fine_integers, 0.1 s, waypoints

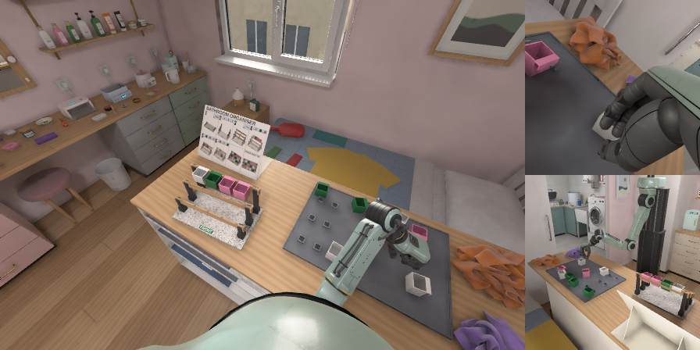R 540 -315 128, 0 -8 -100, 4 -100 8, 13, tips 19 40 148, 31 72 150, 8 73 149, -13 49 80. Base. Camera 105 28 845, 64 24 -73, 35 -94 0
53964,-31490,12847,30630,654,10,1319,1932,4006,14842,3125,7217,15002,845,7253,14947,-1336,4867,7961,0,0,0

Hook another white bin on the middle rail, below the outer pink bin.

52272,-36179,11492,30543,476,-4,1315,1929,3964,14846,3123,7223,15002,844,7231,14958,-1336,4882,7918,0,0,0
